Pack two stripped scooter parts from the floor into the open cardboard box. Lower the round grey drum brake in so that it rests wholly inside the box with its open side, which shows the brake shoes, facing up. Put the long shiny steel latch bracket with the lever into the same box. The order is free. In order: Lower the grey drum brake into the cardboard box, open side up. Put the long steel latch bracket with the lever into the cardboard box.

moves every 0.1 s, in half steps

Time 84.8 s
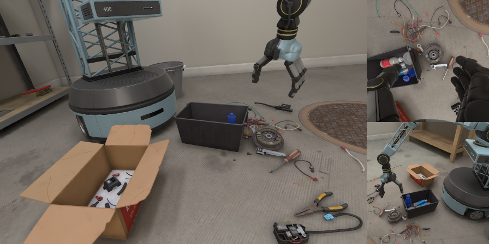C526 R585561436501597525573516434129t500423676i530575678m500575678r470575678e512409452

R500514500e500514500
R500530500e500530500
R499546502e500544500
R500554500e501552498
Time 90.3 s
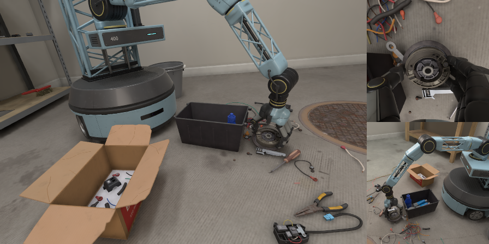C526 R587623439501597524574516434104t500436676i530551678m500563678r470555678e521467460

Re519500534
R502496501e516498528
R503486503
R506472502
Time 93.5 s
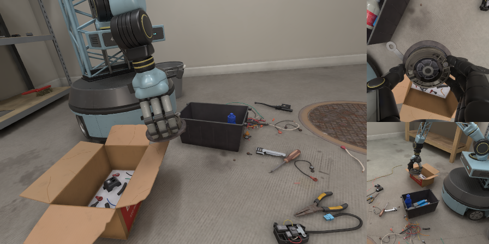C526 R474570390514599506511504401104t500436676i530551678m500563678r470555678e456395433

R371498462498520499500e408496467
R371498462498518499500e409498470
R371498459498516499500e421502474
R375502460498514499500e448512478
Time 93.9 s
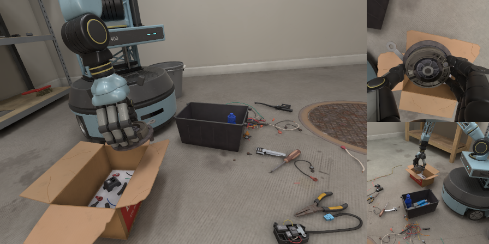C526 R448570382516599503498503400104t500436676i530551678m500563678r470555678e438395426

R383512464498512499500e475524477
R394524468498512499500e494538472
R418538474498508499500e507550467
R443548482e509556466
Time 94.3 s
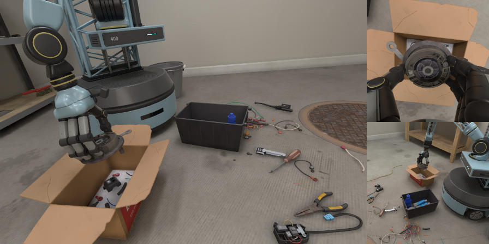C526 R427575375518598501490502401104t500436676i530551678m500563678r470555678e435402421

R468548489499502502500e507550469
R485538496e509538479
R496520499e510520490
Re504508498
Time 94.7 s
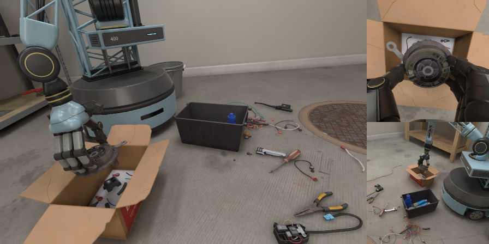C526 R423584374517599500489502401104t500436676i530551678m500563678r470555678e437410416

hold
hold
hold
R502498501
R505512497
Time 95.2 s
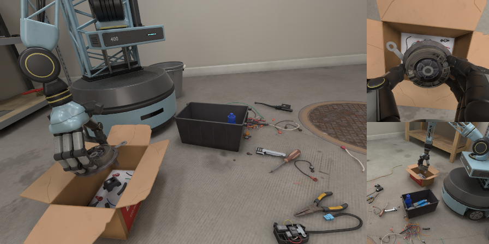C526 R422584374517599500489502401104t500436676i530551678m500563678r470555678e437410416

R511530493
R516546490501500498500e503544477
R517554488e503552474
R519564487e509562474
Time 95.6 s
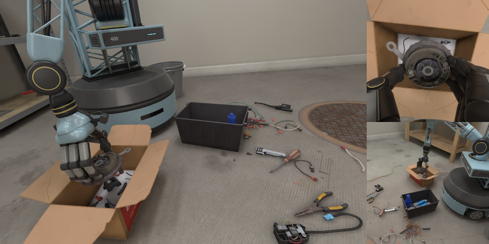C526 R425593372517598501489503401104t500436676i530551678m500563678r470555678e437418412

R517572485e511568473
R513570487e507566475
R509560489e499556479
R506548492e493544484
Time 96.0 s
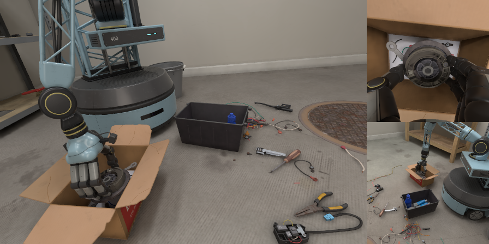C526 R428607369517599501489503401104t500436676i530551678m500563678r470555678e439432407

R506538492e494536488
R504528495e503528493
R504516495e508520496
R503506500e508510499
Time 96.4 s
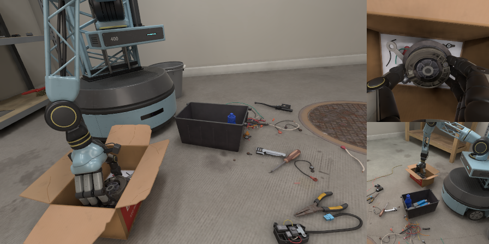C526 R429614368517598501489502401104t500436676i530551678m500563678r470555678e440439405

R500500500e503502500
hold
hold
hold
R500500500
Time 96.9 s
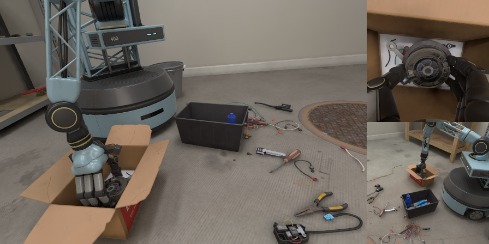C526 R429615368517598500489502401104t500436676i530551678m500563678r470555678e441439405

R500504500
R500506500
R501506498
R501506498
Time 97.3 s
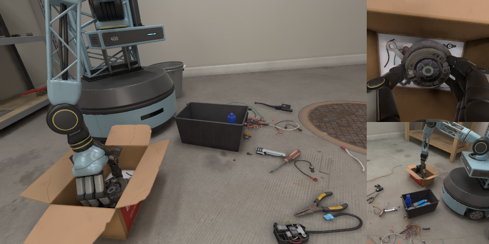C526 R429617368517598500489502401104t500436676i530551678m500563678r470555678e440441404

R501506498
R498506499
R498506499
R500506500
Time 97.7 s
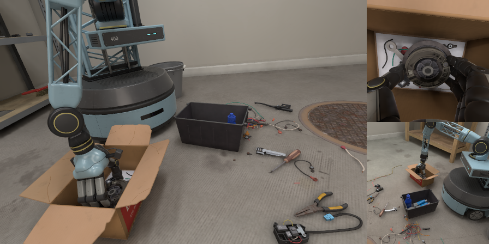C526 R429618368517598500489502401104t500436676i530551678m500563678r470555678e440442404

R500496500
hold
hold
hold
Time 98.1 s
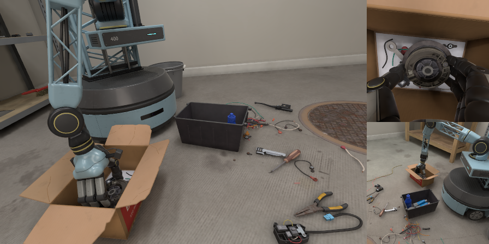C526 R429619368517599501489502401104t500436676i530551678m500563678r470555678e440442404

hold
hold
R500498500t500519500i500493500m500486501r500490500
Rt500504500i500498500m500497500r500498500
Rt500499500i500501500m500501500r500501500
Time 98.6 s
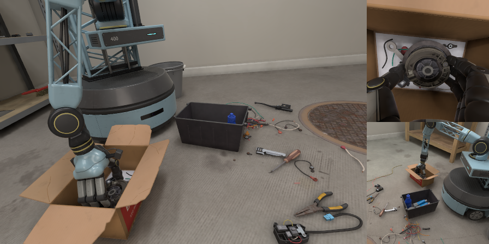C526 R429619368517598500489502401106t500434676i530551678m500564678r470556678e440442404

hold
Rt500499500i500501500m500501500r500501500
Ri500501500
Rt500497500i500504500m500503500r500503500
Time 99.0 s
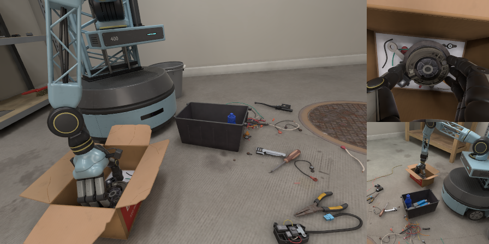C526 R429618368517598500489502401109t500433676i530553678m500565678r470558678e440442404

Rt500494500i500510500m500507500r500510500
Rt500492500i500516500m500511500r500515500
Ri500515500m500508500
Rt500498500m500503500r500505500
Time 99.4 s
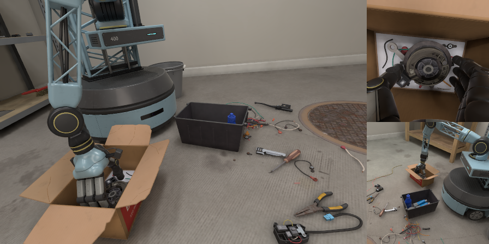C526 R429618368517598500489502401126t500426676i530568678m500575678r470572678e440442404

Rm500499500
Rm500498500
Rm500497500
Rm500497500
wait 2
R500480500
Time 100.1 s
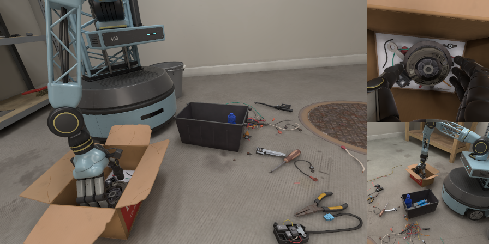C526 R429618368517598500489502401122t500427676i530571678m500572678r470572678e440442404

R497456500t500501500i500499500m500498500r500499500
R497428503t500505500i500495500m500494500r500495500
R500416510500500500500t500508500i500492500m500491500r500492500
R505396519t500511500i500490500m500489500r500490500e520408539
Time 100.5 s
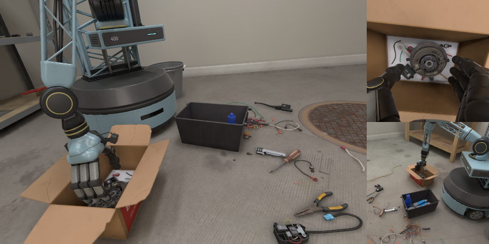C526 R429603369517598500489501401110t500432676i530565678m500565678r470566678e440431407

R510384526t500509500i500489500m500489500r500489500e529398550
R524376530502502501500t500507500i500489500m500489500r500488500e540394561
R542382534502504501500t500505500i500488500m500489500r500488500e551400570
R575404538502504501500t500506500i500488500m500488500r500488500
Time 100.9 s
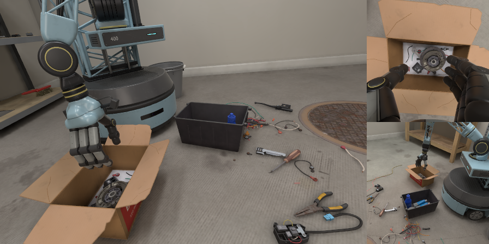C526 R435579375517599499487501401089t500439676i530551678m500551678r470552678e447409419

R603430538503504503500t500508500i500488500m500488500r500489500
R624460534503506503500t500509500i500488500m500488500r500489500
R631480532503506503500t500509500i500495500m500495500r500490500e594486559
R634494529502508501500t500510500i500495500m500495500r500495500e595500554
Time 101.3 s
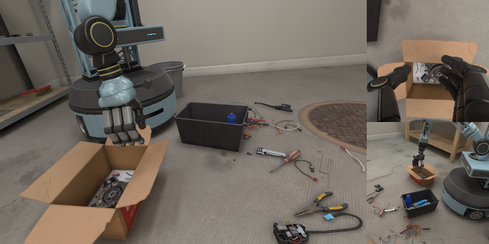C526 R460571382515599499483502402068t500449676i530540678m500540678r470539678e463400433

R637498529502508501500t500511500i500496500m500496500r500496500
R635500530502508501500t500511500
R634500532500508503500t500505499i500496499m500496500r500495499
R633500533500508503500t500501500i500499500m500499500r500499500
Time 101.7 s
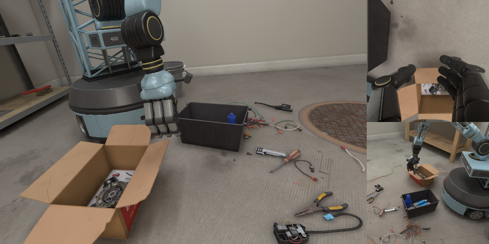C526 R487571388513599499477502403054t500458676i530536678m500536678r470536678e482401444

R634500534500508503500t500502500e587518571
R632500538502510501500t500506499i500498500m500498500r500498500e586522575
R633500539500510500500t500512498i500494499m500494499r500494499e582524577
R631500539499510502500t500502500i500501500m500501500r500501500
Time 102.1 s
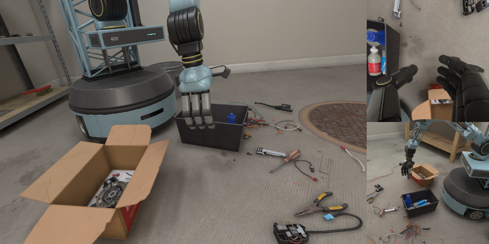C526 R514571395512599498470502405045t500465675i530533678m500533678r470533678e499406460

R631500542499508502500i500502500
R630500543500508503500
R628500545500510503500e547524559
R629500548499510502500e527512537
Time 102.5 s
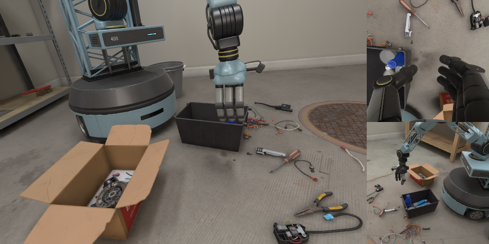C526 R540572405509600498464501407051t500462676i530536678m500536678r470536678e512412475

R629500548499508502500t500499500e512508517
R627506549500508500500e514516509
R604510540500508500500e513520503
R556508523e507512498
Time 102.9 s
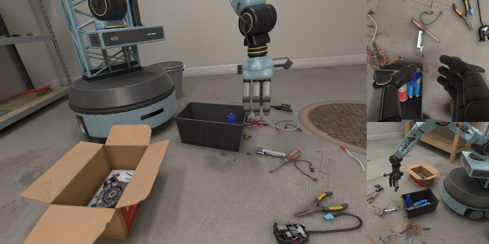C526 R562573413508600497459501409051t500462676i530536678m500536678r470537678e516415478

hold
hold
hold
R510516503e500512490
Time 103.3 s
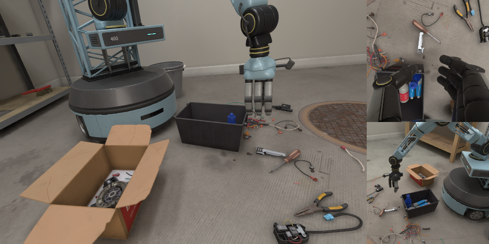C526 R564573413508600497458501409052t500462676i530536678m500536678r470537678e516415477

R525532507e507528485
R537554512500502500500e520548491
R544566515500504500500e529564496
R547590518500506503500e529580487
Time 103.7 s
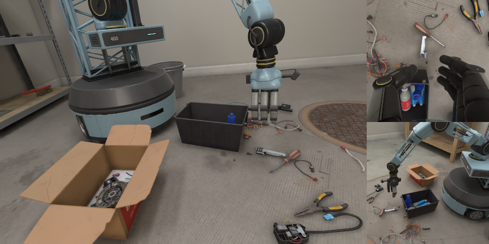C526 R572585416508600497457501410052t500462676i530536678m500537678r470537678e519424476

R547604515499506502500e532596490
R541610513500506500500
R531608512500506500500e523600490
R521598506
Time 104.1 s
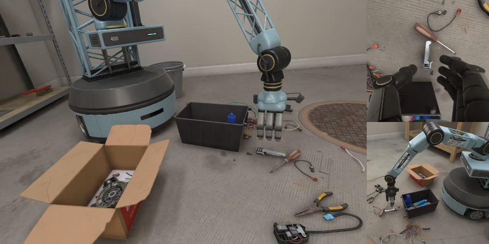C526 R579604419506600497453500412052t500462676i530536678m500537678r470537678e525445474

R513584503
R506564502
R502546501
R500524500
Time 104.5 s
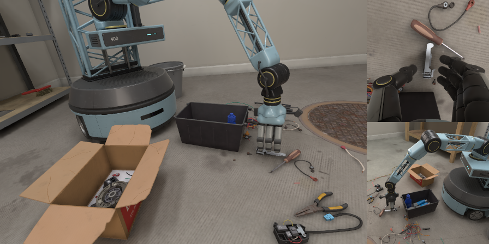C526 R581619419506600497453500412052t500462676i530536678m500537678r470537678e527458472

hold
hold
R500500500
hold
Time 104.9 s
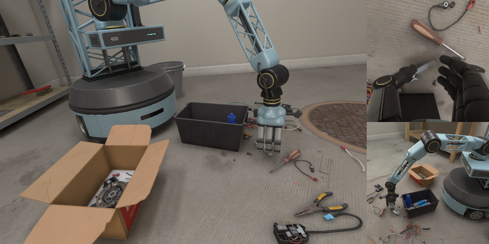C526 R581620419506600497453500412052t500462676i530536678m500537678r470537678e527459472

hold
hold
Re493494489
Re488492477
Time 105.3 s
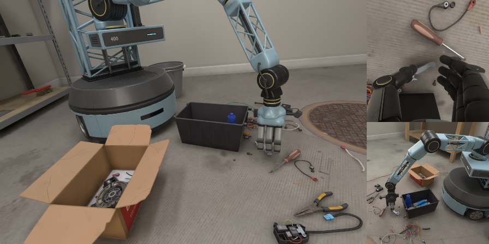C526 R581620419506600497453500412052t500462676i530536678m500537678r470537678e527458471

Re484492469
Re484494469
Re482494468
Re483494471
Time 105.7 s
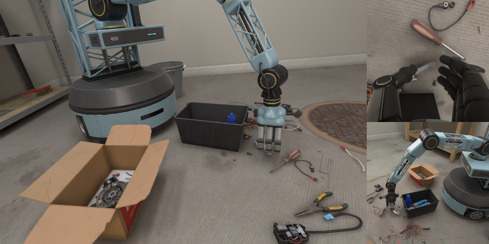C526 R581620419506600497453500412052t500462676i530536678m500537678r470537678e523457465

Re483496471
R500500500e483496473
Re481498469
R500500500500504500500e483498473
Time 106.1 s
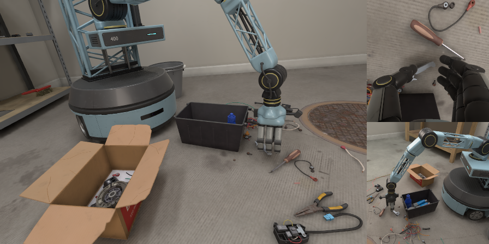C526 R581620419506600497453500412052t500462676i530536678m500537678r470537678e520457459

R501500508500524500500
R502500517501544498500
R502500523500554500500
R499500517502556501500
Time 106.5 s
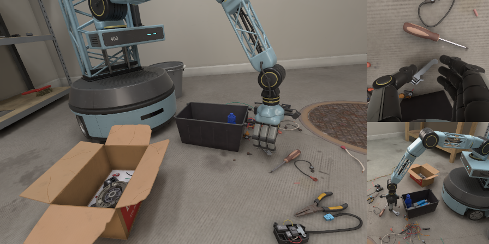C526 R581620422505600495429500430052t500462676i530536678m500537678r470537678e522456462

R500502518502556501500
R500502516500556500500
R499502520500554500500
R498502519500548500500
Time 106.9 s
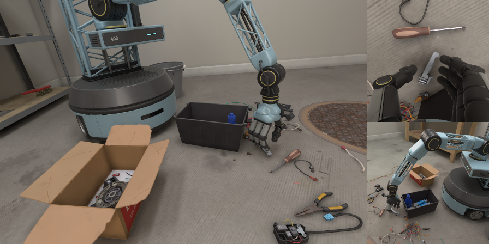C526 R581620425503600494409501459052t500462676i530536678m500537678r470537678e526456471

R498502512500530500500
hold
hold
hold
R499500502499500502500t500502500i500499500m500499500r500498500
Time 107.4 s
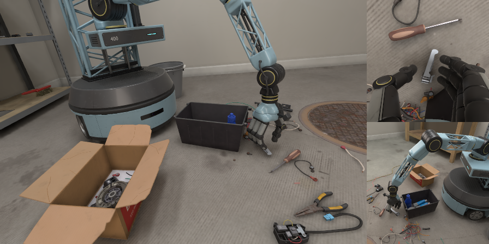C526 R581620427503600494404501471052t500462676i530536678m500537678r470537678e528456474

R497504503500506500500r500499500e500502500
R498508506500512500500t500500501i500500501m500500501e498502499
R495508503500514500500t500501500i500499500m500499500e500504497
R497508507500514500500t500499500e500502503
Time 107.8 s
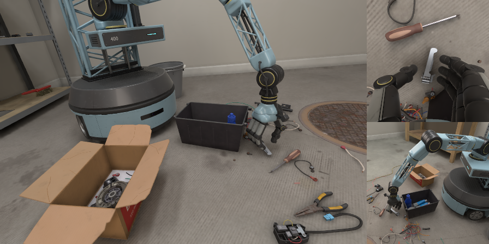C526 R580622427502600493403500478050t500462676i530536678m500536678r470536678e528457474

R495510506500514500500t500501500m500498500r500499500e500504500
R497510507500514500500m500499500e500506497
R498508506500514500500
R497510503500510500500
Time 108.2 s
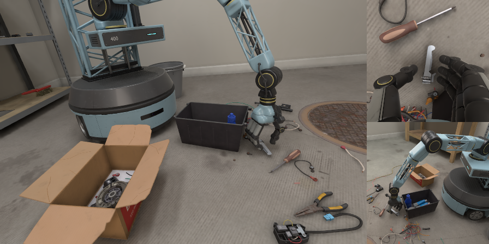C526 R579624429501600493401500488048t500463676i530535678m500535678r470535678e528458474

R499510502
R500510500
R500512500
R500512500
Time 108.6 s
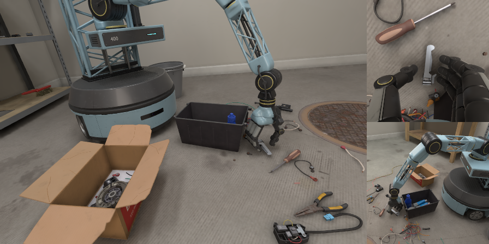C526 R579626429501600493401500489048t500463676i530535678m500535678r470535678e528460475

R499514502
R500512500
R500512500
R500510500
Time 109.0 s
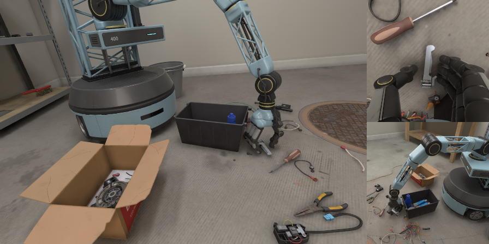C526 R579628429501600493401500489048t500463676i530535678m500535678r470535678e528463474

R500498500
R500498500
hold
hold
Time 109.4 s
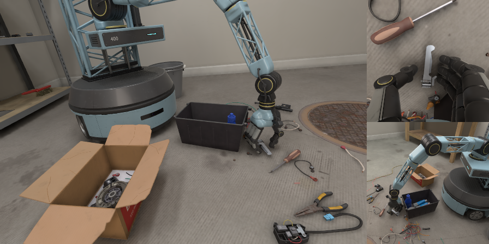C526 R579628429501600493401500489048t500463676i530535678m500535678r470535678e528463474

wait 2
Rt500504500i500497500m500497500r500497500
Rt500505500i500495500m500495500r500495500
Rt500505500m500495500
Rt500505500i500495500m500495500r500495500
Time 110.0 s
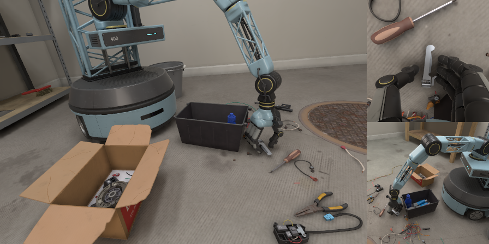C526 R579628429501600493401500489040t500467676i530531678m500531678r470532678e528462474

Rt500505500i500495500m500495500r500495500
Rt500505500i500495500m500495500r500495500
Rt500505500i500495500m500495500r500495500
Rt500505500i500495500m500495500r500495500
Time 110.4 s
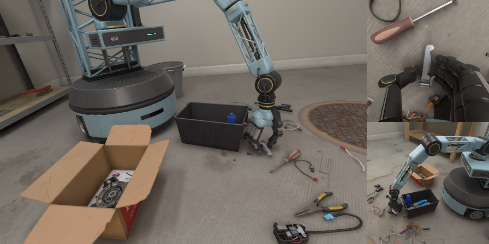C526 R579628429501600493401500489029t500473676i530526678m500525678r470529678e528462474

Rt500505500i500495500m500495500r500494500
Rt500501500i500495500m500495500r500499500
Ri500495500m500495500
Rt500499500i500495500m500495500
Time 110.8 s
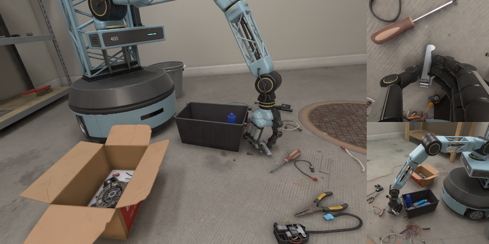C526 R579628429501600493401500489022t500475676i530520678m500519678r470528679e528462474

Ri500501500m500495500
Rm500495500
Rt500502500i500499500m500499500
Rt500506498i500496499m500498499r500496499
